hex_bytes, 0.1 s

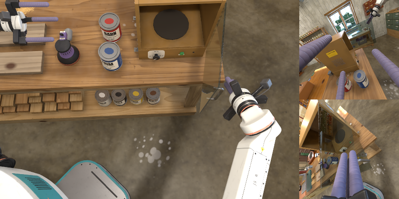R 280 833 345, -9 60 79, 100 5 7, 9. L -347 772 551, 100 7 7, 5 21 -98, 116. Camera 2102, 0 95 32, 100 0 0

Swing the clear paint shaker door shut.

8027BA80C7F1801819FFF800800800800800800000
